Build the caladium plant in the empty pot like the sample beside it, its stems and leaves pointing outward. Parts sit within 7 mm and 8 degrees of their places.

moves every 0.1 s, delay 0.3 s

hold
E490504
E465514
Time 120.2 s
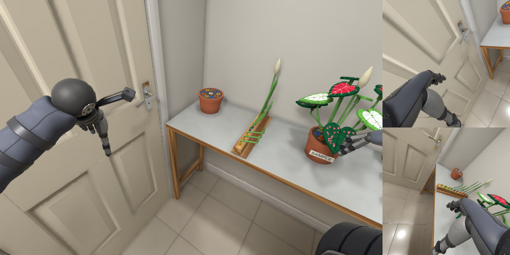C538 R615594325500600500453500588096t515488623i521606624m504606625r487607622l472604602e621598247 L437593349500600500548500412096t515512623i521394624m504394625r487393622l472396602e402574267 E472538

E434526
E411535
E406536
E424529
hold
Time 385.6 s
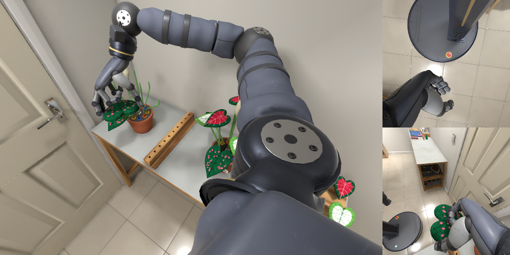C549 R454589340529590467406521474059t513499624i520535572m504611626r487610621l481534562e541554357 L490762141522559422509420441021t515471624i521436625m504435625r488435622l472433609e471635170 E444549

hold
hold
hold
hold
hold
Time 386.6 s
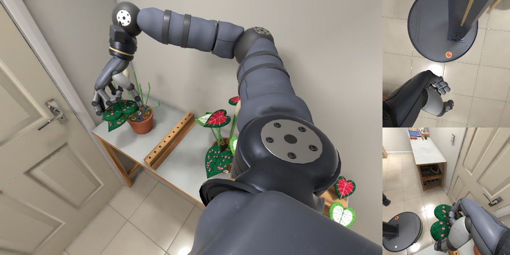C548 R454588341528590467405521477059t513499624i520535572m504611626r487610621l481534562e540554358 L489762142522559423509420441021t515471624i521436625m504435625r488435622l472433609e470635171 E444549

R497515546500528501500
R498517547500528501500
R500518549500528500500
R501518549500528500500
R502518549500528501500
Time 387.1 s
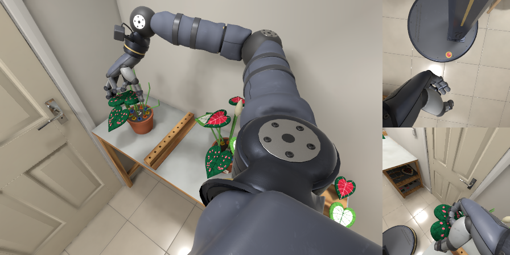C549 R450594359511589456404521519059t513499624i520535572m504611626r487610621l481534562e545556357 L489762142522559423509420441021t515471624i521436625m504435625r488435622l472433609e470635170 E444549

R504519549500528501500e502500499
R506520548500528501500
R506519547501528501500
R507520546501528501500
R507520546501529501500
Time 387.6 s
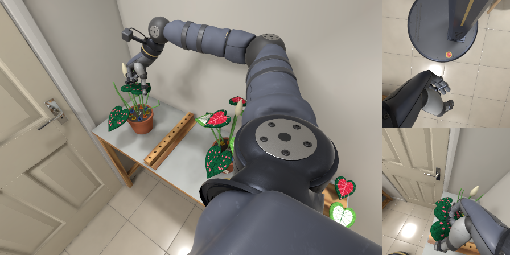C549 R451605386486589456427521565059t513499624i520535572m504611626r487610621l481534562e547557356 L489762142522559423509420441021t515471624i521436625m504435625r488435622l472433609e470635170 E444549

R508521545501529501500
R508522544501528501500
R508523542501528500500
R508526537501528500500e479506502
R506528531501526501500e478507502
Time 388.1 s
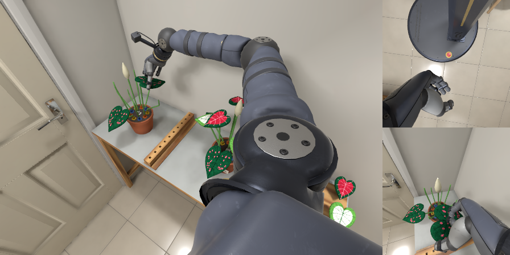C549 R454615412464588470470520593059t513499624i520535572m504611626r487610621l481534562e544560357 L489762142522559423509420441021t515471624i521436625m504435625r488435622l472433609e470635170 E444549

R503528519501519500500
R501528508501512500500
R500524502501506500500
R500518500
R500509499
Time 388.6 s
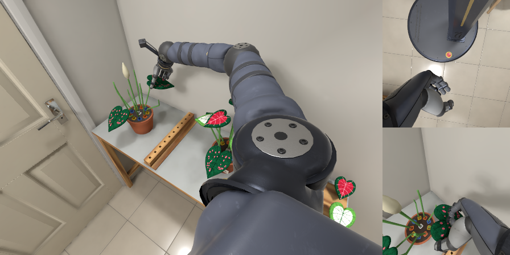C549 R457630431454588490515519597059t513499624i520535572m504611626r487610621l481534562e534564358 L489762142522559423509420441021t515471624i521436625m504435625r488435622l472433609e471635170 E444549

R500503500
hold
hold
hold
hold
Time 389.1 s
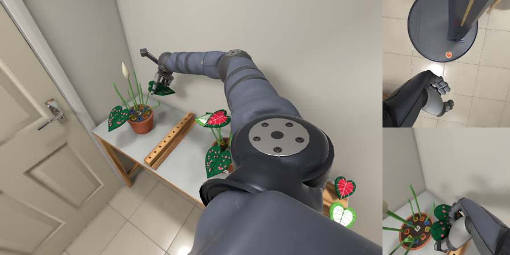C549 R457638432453588493520519596059t513499624i520535572m504611626r487610621l481534562e531568357 L489762142522559423509420441021t515471624i521436625m504435625r488435622l472433609e470635170 E444549

R500506500500499500500
R500513500500498499500
R499517500500497499500
R499518500500497500500
R500516500
R500512500
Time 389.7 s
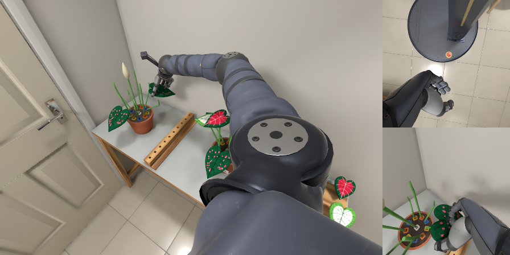C549 R457641432454588492518518597059t513499624i520535572m504611626r487610621l481534562e529569357 L489762142522559423509420441021t515471624i521436625m504435625r488435622l472433609e470635170 E444549

R500506500
hold
hold
R500503500
R500505500
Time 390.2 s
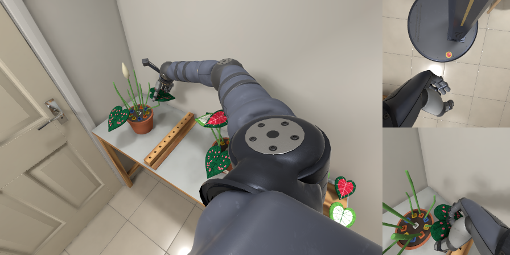C549 R457648432454588491516519597059t513499624i520535572m504611626r487610621l481534562e526573356 L489762142522559423509420441021t515471624i521436625m504435625r488435622l472433609e470635170 E444549

R500505500
R500504500
R500504500
R500503500
R500502500
hold
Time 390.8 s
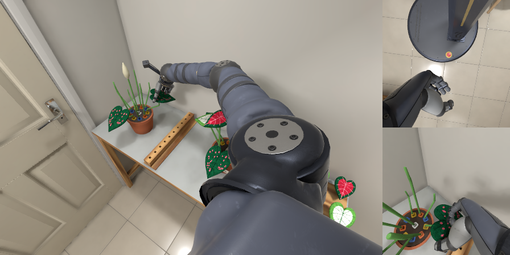C549 R457650432454588491516519597059t513499624i520535572m504611626r487610621l481534562e525574356 L489762142522559423509420441021t515471624i521436625m504435625r488435622l472433609e470635170 E444549

hold
hold
R500503499
R500505498
R500506498
R501506499
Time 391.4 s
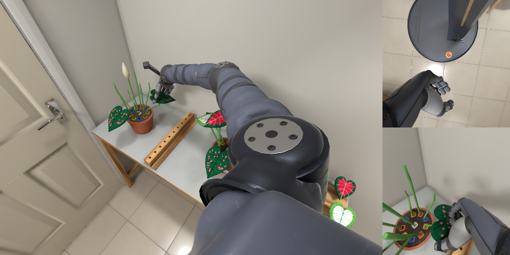C549 R457651432454588491516518597059t513499624i520535572m504611626r487610621l481534562e525575355 L489762142522559423509420441021t515471624i521436625m504435625r488435622l472433609e470635170 E444549

R501505499
R500504499
hold
hold
hold
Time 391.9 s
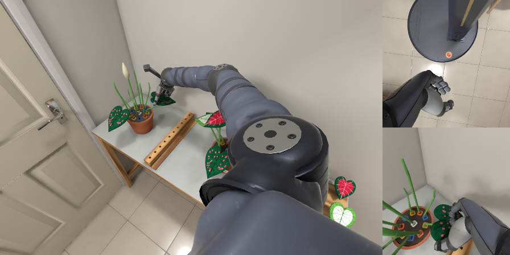C549 R457654431454588491516519597059t513499624i520535572m504611626r487610621l481534562e524577355 L489762142522559423509420441021t515471624i521436625m504435625r488435622l472433609e470635170 E444549

Rt504501501m500505499r499504498
Rt503501501
Rr498504498
Rt502501501m500505499r499504498
Rt501498500m500505498r500504498
Rt501497500r500504498
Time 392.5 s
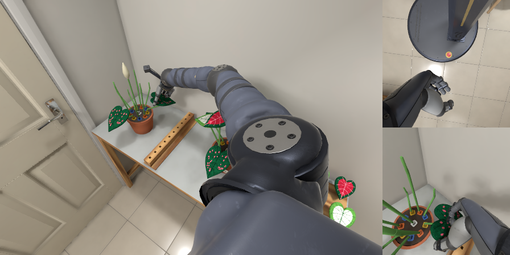C549 R457655431454588491516519597061t514499625i520535572m504613625r486612620l481534562e524577355 L489762142522559423509420441021t515471624i521436625m504435625r488435622l472433609e470635170 E444549

Rt500495499m500505498
Rr500503499
Rt499496499
Rm501502499r501503499
hold
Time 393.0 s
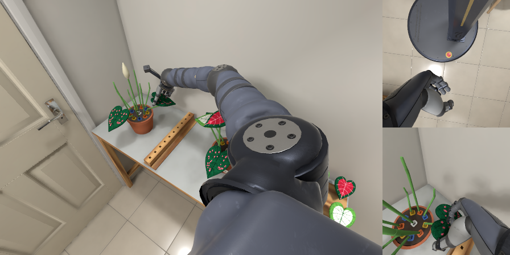C549 R457655431454588491516518597067t517496625i520535572m503621623r485618617l481534562e524577355 L489762142522559423509420441021t515471624i521436625m504435625r488435622l472433609e470635170 E444549

Rt500498500
R501499500t499495499
R503494501
R506487501
R506478501e514484505
R505470500500499500500 Le499500499
R504463498500496500500
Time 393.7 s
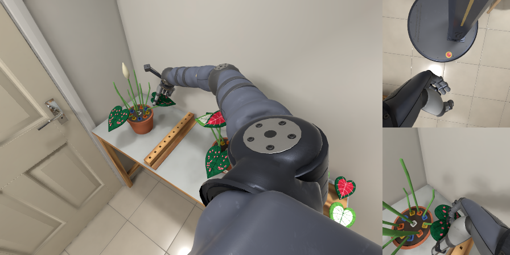C549 R458653431454588491516518597076t515488623i520535572m504625621r486622616l481534562e525576355 L490762142522559423509420441021t515471624i521436625m504435625r488435622l472433609e471635170 E444549

R502459496500491500500
R502462490499485501500
R503468483499479502500
R504472477500475502500
R503473473500474502500
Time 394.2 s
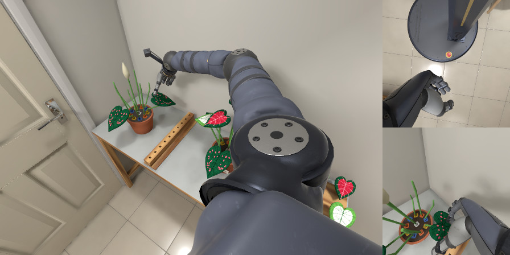C549 R460635430455588487507518598077t515488623i520535572m504625621r486622616l481534562e535567357 L489762142522559423509420441021t515471624i521436625m504435625r488435622l472433609e470635170 E444549

R502472470499473502500
R500470469498472502500
R498467468498472501500
R495466466499473501500
R491466464499473500500
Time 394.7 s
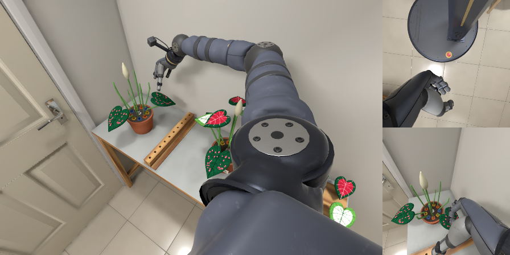C549 R462619416463587467461518590077t515488623i520535572m504625621r486622616l481534562e547562356 L489762142522559423509420441021t515471624i521436625m504435625r488435622l472433609e470635170 E444549

R488468463498472500500e492492503
R485474462498472499500
R482481462499473499500
R480491464499475499500
R480500467499478499500
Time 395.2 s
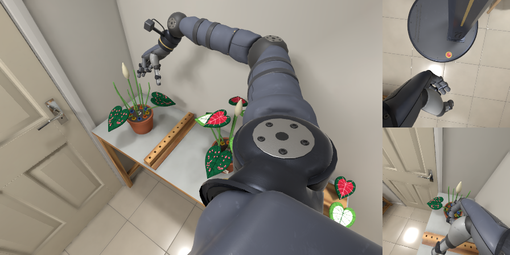C549 R459601396484586451421519559077t515488623i520535572m504625621r486622616l481534562e549558356 L489762142522559423509420441021t515471624i521436625m504435625r488435622l472433609e470635170 E444549

R484506476499484500500
R490509487500489500500
R496507495
hold
R501500500
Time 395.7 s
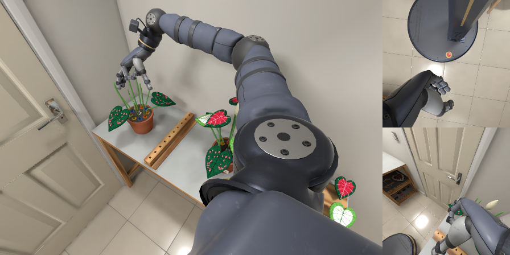C549 R451600379506586449405521524077t515488623i520535572m504625621r486622616l481534562e539559358 L490762142522559423509420441021t515471624i521436625m504435625r488435622l472433609e470635170 E444549

hold
Rm500494502r501493503
hold
hold
hold
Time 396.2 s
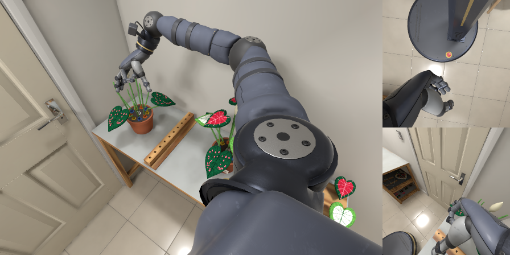C549 R450601379507586449405521521077t515488623i520535572m504625621r486622616l481534562e537560358 L489762142522559423509420441021t515471624i521436625m504435625r488435622l472433609e470635170 E444549

hold
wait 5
B496500500
B484500501
B468500503
R505497496 B456500504
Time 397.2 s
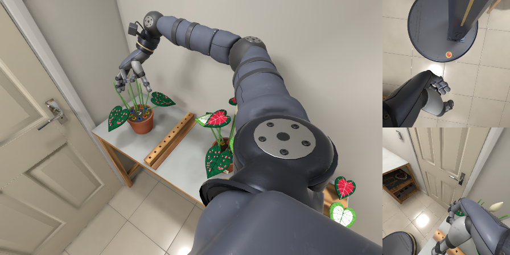C549 R450601379507586449405521521074t515488623i520535572m504619623r487615619l481534562e537560358 L489762142522559423509420441021t515471624i521436625m504435625r488435622l472433609e470635170 E444549

B451500504
B455500504
B466500503
B483500502
hold
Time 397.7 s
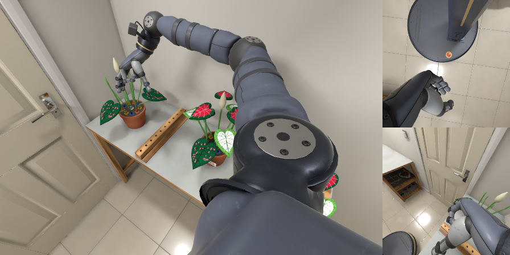C548 R450600379507586449404520521074t515488623i520535572m504619623r487615619l481534562e534560360 L489762142522559423509420441021t515471624i521436625m504435625r488435622l472433609e467635172 E444549

hold
hold
hold
hold
hold
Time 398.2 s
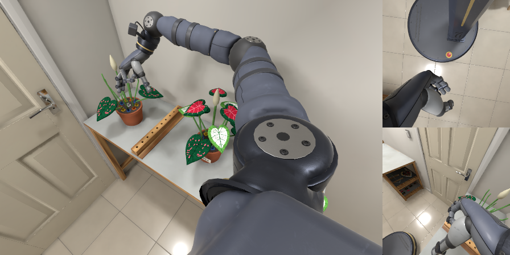C549 R451601378507585449405521521074t515488623i520535572m504619623r487615619l481534562e539560357 L490762141522559422509420441021t515471624i521436625m504435625r488435622l472433609e472635169 E444549

hold
hold
hold
R503509495500498500500
R507520489500494500500
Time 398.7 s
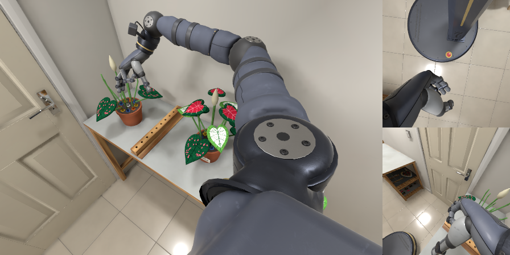C549 R450601379507586449405521521074t515488623i520535572m504619623r487615619l481534562e537560358 L489762142522559423509420441021t515471624i521436625m504435625r488435622l472433609e470635170 E444549

R513529480500486500500
R517534471500478501500
R522536465500474501500
R526534461500473500500
R530531460500473500500
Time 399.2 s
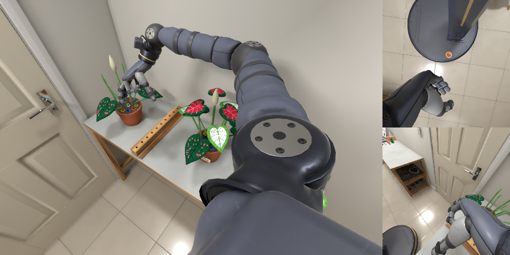C548 R454611373515586451402521507074t515488623i520535572m504619623r487615619l481534562e539562358 L489762142522559423509420441021t515471624i521436625m504435625r488435622l472433609e470635170 E444549

R531529460500474501500e513503497
R532529460500474501500e512501497
R533528461500474500500
R534528462500473500500
R535527463500473500500
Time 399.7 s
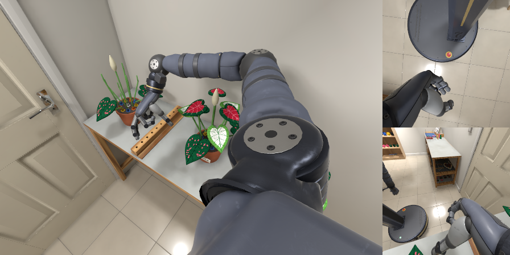C549 R469627354534586462409520463074t515488623i520535572m504619623r487615619l481534562e545567356 L489762142522559423509420441021t515471624i521436625m504435625r488435622l472433609e470635170 E444549

R537526463499474500500
R538526463499474500500
R540525464499474500500
R541524465499474501500
R542524467500474501500
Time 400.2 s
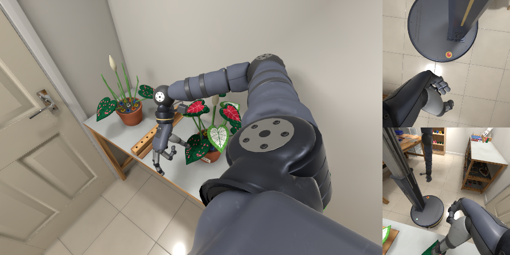C549 R491644332548587486442519421074t515488623i520535572m504619623r487615619l481534562e551569354 L489762142522559423509420441021t515471624i521436625m504435625r488435622l472433609e470635170 E444549

R543523467500475500500e504503498
R545522468499475500500
R546521470499475500500
R548520470499475500500
R549518471499476500500
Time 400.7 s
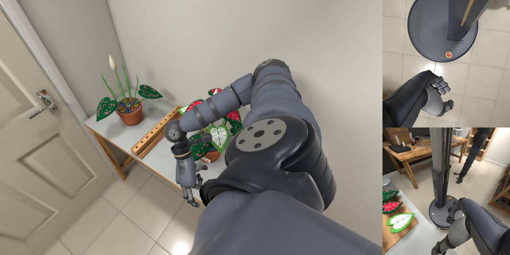C549 R514657314549587510487519403074t515488623i520535572m504619623r487615619l481534562e555571352 L489762142522559423509420441021t515471624i521436625m504435625r488435622l472433609e470635170 E444549

R550517473499477500500
R551516475499478501500
R552513477499479501500
R554511478499480500500
R555509480499484500500
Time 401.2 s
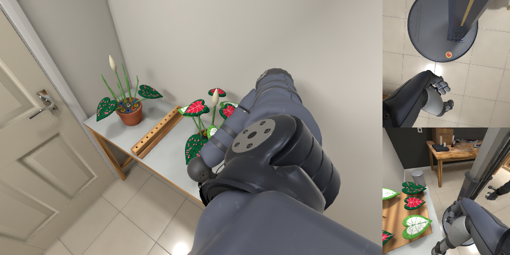C549 R538667301541587528528517405074t515488623i520535572m504619623r487615619l481534562e558576350 L489762142522559423509420441021t515471624i521436625m504435625r488435622l472433609e470635170 E444549

R555507482499488500500
R556504485500493500500e512499494
R556501487
R556497489499500499500
R557494490
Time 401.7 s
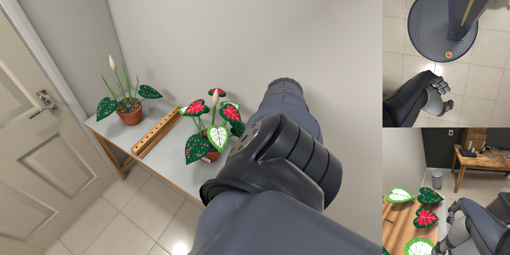C549 R567673290529588538557516419074t515488623i520535572m504619623r487615619l481534562e564581346 L489762142522559423509420441021t515471624i521436625m504435625r488435622l472433609e470635170 E444549

R555492493
R550492495
R534502497
R518513499e503508495
R506519500
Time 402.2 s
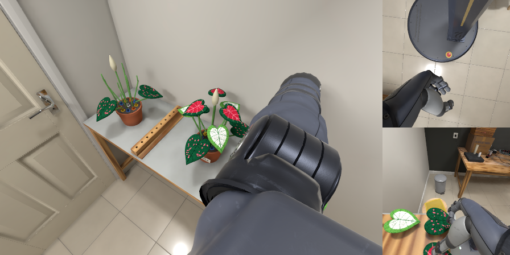C549 R600671284529588538559515421074t515488623i520535572m504619623r487615619l481534562e572575343 L489762142522559423509420441021t515471624i521436625m504435625r488435622l472433609e470635170 E444549

R501517500
R499510500
hold
R500500500
hold
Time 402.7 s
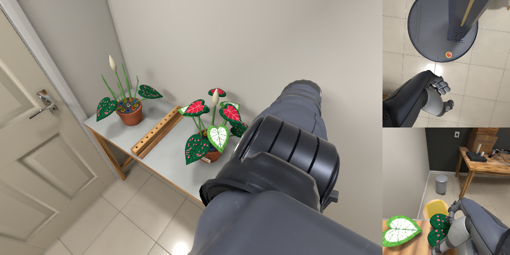C549 R608677284529588538559515421074t515488623i520535572m504619623r487615619l481534562e573579341 L489762142522559423509420441021t515471624i521436625m504435625r488435622l472433609e470635171 E444549

Rm500503499r499503499
hold
hold
Rr500501499
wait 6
R500506502500501500500
R501511505500502500500
R501514506
R501515506500502500500
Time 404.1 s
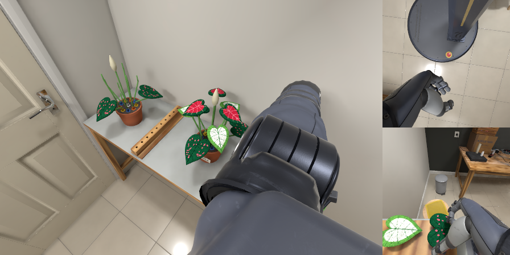C549 R608678284529588538559515421076t515488623i520535572m504622622r486618617l481534562e573580341 L489762142522559423509420441021t515471624i521436625m504435625r488435622l472433609e471635171 E444549

R501515505
R501513505501501501500
R501511503
R502509502500500500500
R502507502
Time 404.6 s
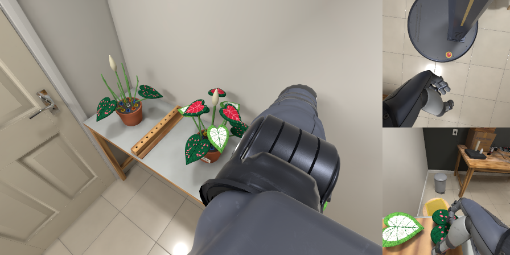C549 R609685287530588537557515419076t515488623i520535572m504622622r486618617l481534562e572583340 L489762142522559423509420441021t515471624i521436625m504435625r488435622l472433609e470635171 E444549

R501506502
hold
hold
R500500500
hold
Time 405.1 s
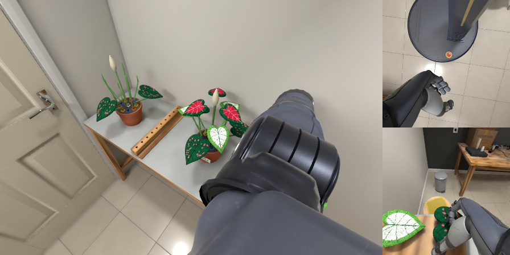C549 R609690288530588538556516419076t515488623i520535572m504622622r486618617l481534562e571586339 L489762142522559423509420441021t515471624i521436625m504435625r488435622l472433609e470635171 E444549

Rt499501500m500495502r501496502
Rt497503501m499495502r500496502
Rt498504501r500496502
Rm500495502r500496502
Rt499500500r500496502
Rt500500499m500495502r500496502
Rt500501500m500495501r500496502
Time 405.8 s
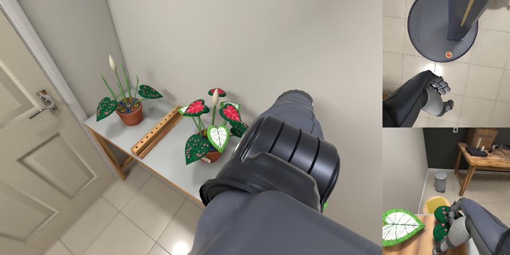C549 R609690288530588538556516419071t513490624i520535572m504617624r487615619l481534562e571586339 L489762142522559423509420441021t515471624i521436625m504435625r488435622l472433609e471635171 E444549

Rt500501500m500495501r500496501
Rt501505501m500495501r501496501
Rm500495501
Rm500495501
Rt500504500
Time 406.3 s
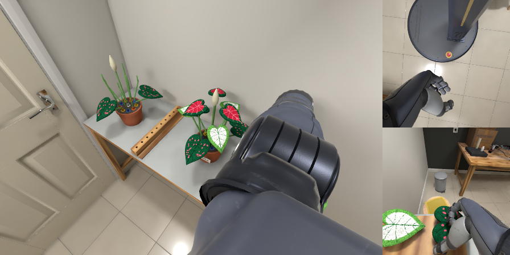C549 R609690288530588538556516419066t513492624i520535572m504610626r486610622l481534562e571586339 L489762142522559423509420441021t515471624i521436625m504435625r488435622l472433609e470635171 E444549

Rr500497501
Rt499505501
Rt499504501
hold
hold
hold
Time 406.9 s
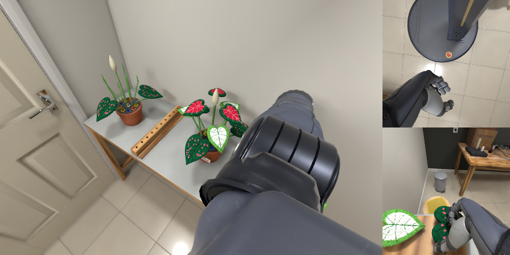C548 R609690288530588538556516419062t513495624i520535572m504609627r487609622l481534562e571586339 L489762142522559423509420441021t515471624i521436625m504435625r488435622l472433609e470635171 E444549

hold
R500495500
R500489500
R500485500
R500484500
R499479500
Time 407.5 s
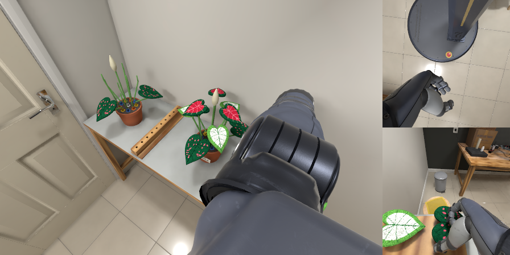C549 R609689288530588538556516419062t513495624i520535572m504609627r486609622l481534562e571585339 L489762142522559423509420441021t515471624i521436625m504435625r488435622l472433609e470635171 E444549

R498474500
R490474499
R479479499501500500500
R463494500502500499500
R451508500503500498500
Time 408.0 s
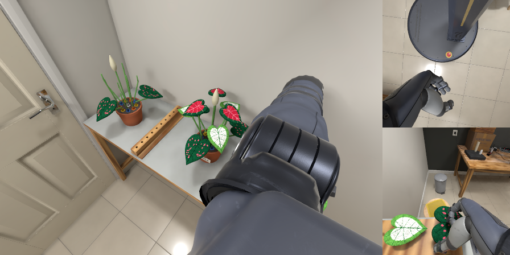C549 R609679288530588538556516419062t513495624i520535572m504608627r487608622l481534562e574576342 L489762142522559423509420441021t515471624i521436625m504435625r488435622l472433609e471635171 E444549

R444513501503500498500
R443511502503501499500
R443507504503505499500
R443504506502508499500e477515506
R442501508501510498500
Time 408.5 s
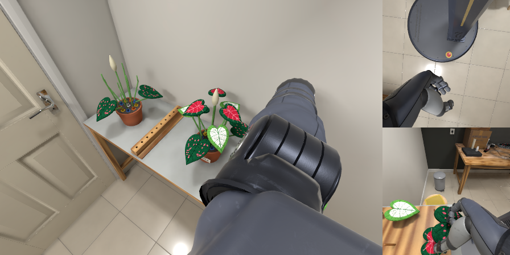C549 R585677288532586541556518419062t513495624i520535572m504608627r487608622l481534562e570579343 L489762142522559423509420441021t515471624i521436625m504435625r488435622l472433609e471635171 E444549

R442498510501512498500
R443494511500513498500
R444492513499514499500
R445489515499516499500
R447486517499517499500
